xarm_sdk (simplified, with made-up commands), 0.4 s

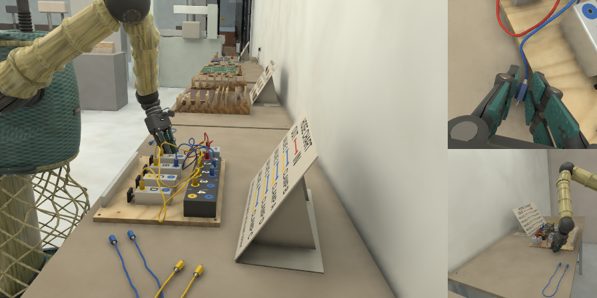R 560 -59 31, 40 -33 -86, -65 -76 -1, 20. Base. Camera 748 -1374 501, 1 94 -33, 100 -1 3
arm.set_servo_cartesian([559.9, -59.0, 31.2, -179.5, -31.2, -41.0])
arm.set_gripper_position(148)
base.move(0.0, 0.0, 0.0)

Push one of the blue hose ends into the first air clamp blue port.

arm.set_servo_cartesian([560.0, -57.1, 31.4, -179.5, -31.1, -41.0])
arm.set_gripper_position(60)
